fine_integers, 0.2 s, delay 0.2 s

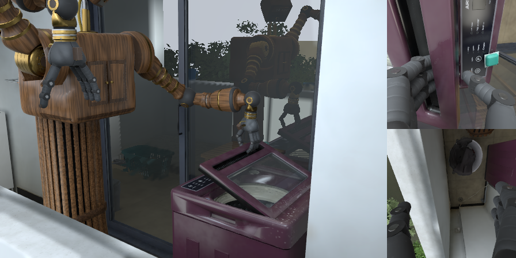R 438 -369 1367, 0 0 -100, 0 100 0, 126, tips 0 -75 145, 23 74 147, 0 74 147, -23 74 147. L 456 571 1020, -11 0 -99, -98 14 11, 36, tips 0 26 144, 23 -30 148, 0 -28 148, -23 -26 147. Camera 1282 -951 1515, -58 78 -23, 80 60 0
43807,-36852,136699,-2,-31387,19,12610,0,-7530,14509,2303,7362,14674,0,7362,14674,-2303,7362,14674,45645,57130,101994,20105,-23056,-1137,3601,0,2583,14450,2303,-3039,14801,0,-2787,14781,-2303,-2602,14710

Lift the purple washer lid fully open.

43565,-36988,136742,-2,-31414,0,12610,0,-7528,14510,2303,7360,14675,0,7360,14675,-2303,7360,14675,47993,57138,106655,20531,-24064,225,1977,0,2465,14470,2303,-1898,14551,0,-2018,14608,-2303,-2139,14654
